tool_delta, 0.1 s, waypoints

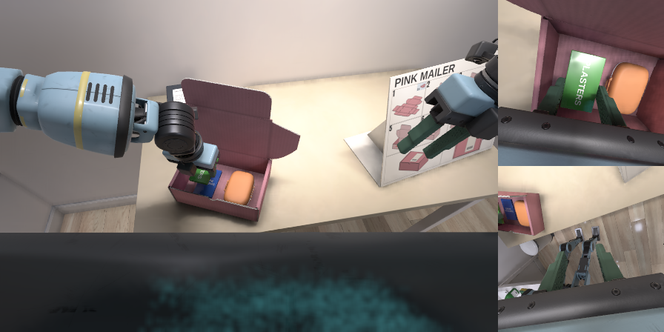R 289 325 257, -27 96 -1, 96 27 1, 45. L -121 527 344, 5 98 20, 96 0 -26, 49. Base. Head 0 56. Camera 1413, 0 83 56, 100 0 0

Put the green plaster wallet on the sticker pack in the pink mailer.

R500500500499500500500 L492500535501501498498 B500500500 E501500
